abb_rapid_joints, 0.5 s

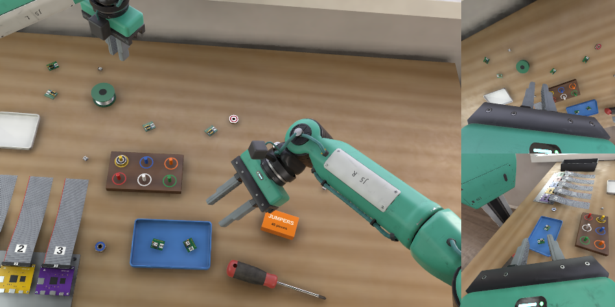R joints 110 33 -122 96 -14 73 -106, 482 -63 126, -64 55 -55, 65 76 1, 39. L joints 106 34 -95 74 -78 99 26, 695 238 202, -2 2 -100, -24 -97 -1, 15. Torso joints 558. Base. Camera 163 -145 966, 46 11 -88, 35 -94 6
T_ROB_R: MoveAbsJ [109.8,32.6,-122.0,96.1,-14.3,73.1,-106.0], vmax, fine, tool0;
T_ROB_R: g_MoveTo 38.7;
T_ROB_L: MoveAbsJ [106.2,33.8,-95.2,73.8,-78.3,98.6,26.1], vmax, fine, tool0;
T_ROB_L: g_MoveTo 14.6;
Set_torso [557.8];
Set_base [0.0,0.0,0.0];

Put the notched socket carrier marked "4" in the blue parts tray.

T_ROB_R: MoveAbsJ [110.0,32.8,-121.7,95.4,-14.2,74.2,-105.9], vmax, fine, tool0;
Set_base [0.0,-0.1,0.0];
